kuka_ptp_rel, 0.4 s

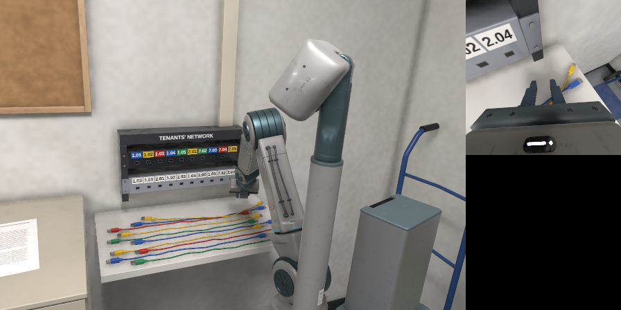R joints 3 26 -25 112 -24 0 39, 609 -272 69, 57 -42 -71, -60 -80 0, 27. Torso joints 373. Base. Camera -416 627 660, 74 -61 -30, -62 -78 5

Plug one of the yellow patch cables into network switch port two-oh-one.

PTP_REL {A1 23.07, A2 -1.97, A3 36.16, A4 1.35, A5 -12.38, A6 -0.73, A7 -8.68}
